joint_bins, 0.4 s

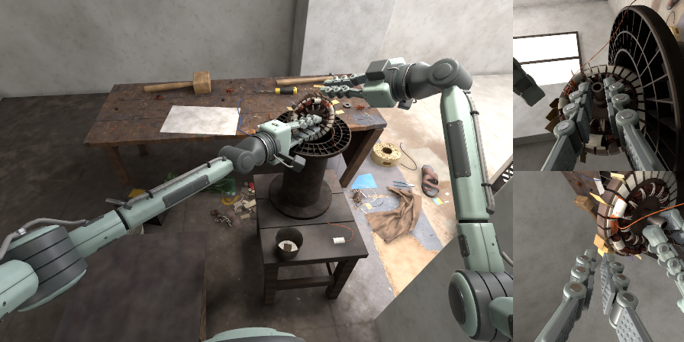R joints 28 19 6 93 56 -70 -65, 722 -235 764, 73 53 -44, -69 58 -44, 8. L joints 46 9 -67 69 66 -4 77, 697 -200 678, 59 -80 -14, -20 3 -98, 15. Torso joints 229. Camera 148 -8 1091, 70 -7 -71, -9 -100 0

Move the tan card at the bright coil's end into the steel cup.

129 127 127 126 127 130 127 20 128 128 128 128 128 128 128 0 128
